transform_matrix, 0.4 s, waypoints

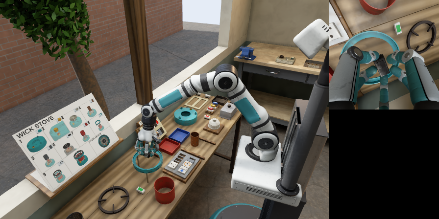R 626 165 181, 5 26 -96, 99 11 8, 37, tips 0 -30 146, 21 -7 143, 12 17 143, -18 24 147, -22 -7 143. Base. Camera 134 960 1056, 35 -76 -54, -92 -39 -5
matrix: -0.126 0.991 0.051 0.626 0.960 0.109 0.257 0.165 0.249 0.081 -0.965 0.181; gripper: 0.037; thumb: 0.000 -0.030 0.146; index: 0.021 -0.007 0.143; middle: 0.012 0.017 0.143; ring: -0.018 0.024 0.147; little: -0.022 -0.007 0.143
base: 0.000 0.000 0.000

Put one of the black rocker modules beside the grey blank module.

matrix: -0.113 0.992 0.049 0.548 0.961 0.097 0.258 0.099 0.251 0.076 -0.965 0.171; gripper: 0.022; thumb: 0.000 -0.023 0.143; index: 0.020 -0.007 0.143; middle: 0.012 0.016 0.142; ring: -0.013 0.014 0.143
